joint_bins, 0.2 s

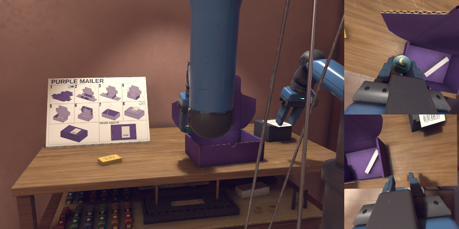R joints -2 -18 132 2 -91 2, 399 -194 142, 40 5 -91, 2 -100 -5, 39. L joints -16 0 114 -7 -94 16, 485 127 124, 34 2 -94, 4 -100 -1, 48. Torso joints 831. Base. Camera -471 451 380, 94 -26 -21, -26 -96 0

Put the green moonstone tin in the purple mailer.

128 128 128 128 128 128 107 105 142 112 122 128 147 124 128 128 128 128
